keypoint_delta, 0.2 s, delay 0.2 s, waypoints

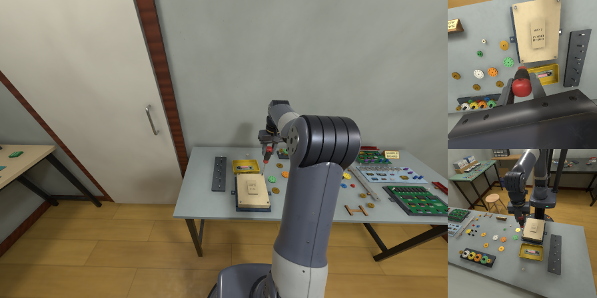R 215 478 547, 1 100 1, -99 1 -13, 33. Base. Camera 1505, 0 64 77, 100 0 0

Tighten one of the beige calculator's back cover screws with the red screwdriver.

R500494500490500505511500495 B500500500
